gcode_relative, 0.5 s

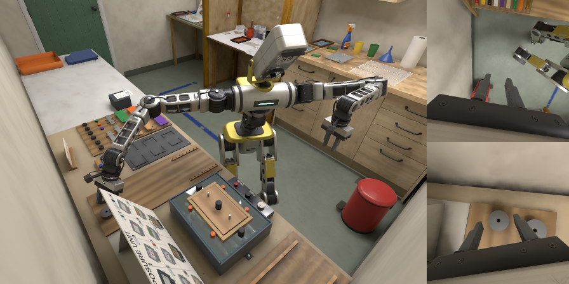R 363 -732 65, 35 -31 -88, -67 -74 0, 66. L 323 232 203, 0 -1 -100, -93 -37 0, 32. Base. Camera 1025 -426 888, -76 15 -64, 19 98 1

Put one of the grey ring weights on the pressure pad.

T1 G91 G1 X5.9 Y-3.8 Z-33.2 A0.0 B0.0 C0.0 S58.6
